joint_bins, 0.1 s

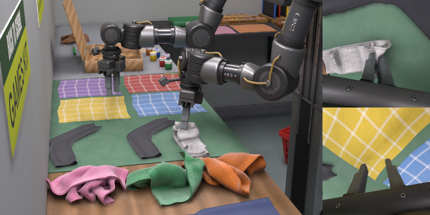R joints 20 2 6 79 -4 -99 38, 539 -303 883, 1 0 -100, -65 -76 0, 36. L joints 10 -3 -46 89 -44 -97 69, 348 -8 846, 16 8 -98, -35 -93 -13, 8. Torso joints 931. Base. Camera 705 1404 1437, -18 -92 -34, -98 20 -1

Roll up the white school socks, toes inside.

128 128 128 128 128 128 128 84 122 128 138 134 127 131 124 10 128 128 128 128
